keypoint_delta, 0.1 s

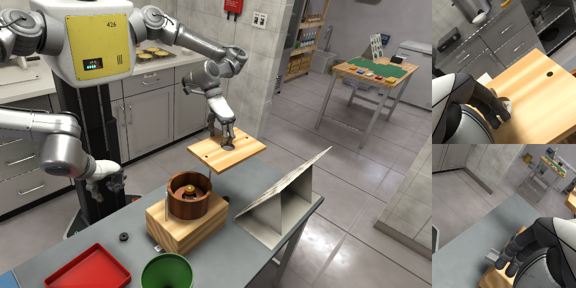R -263 601 590, 0 100 0, 55 0 84, 35, tips 14 25 134, 26 77 136, 7 76 135, -11 44 71. L 60 532 831, 0 100 0, -68 0 74, 48, tips 13 -18 134, 26 -82 136, 6 -83 135, -11 -46 60. Base. Camera 865, 6 56 83, 100 -10 0

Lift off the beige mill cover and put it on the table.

R500500500497500496502500504t500500500i500500500m500501500r500500500 L534523541512500490490499509t504453483i498525494m499524492r500500500
